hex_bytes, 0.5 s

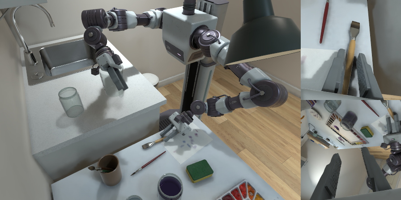R -105 430 541, 48 61 -63, 19 62 76, 42. L 52 729 528, -74 57 -36, -43 0 90, 25. Camera 1522, -1 67 74, 100 1 0

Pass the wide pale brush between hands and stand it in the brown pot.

7FB8047FD80080080098E7E580881C800800800FFF
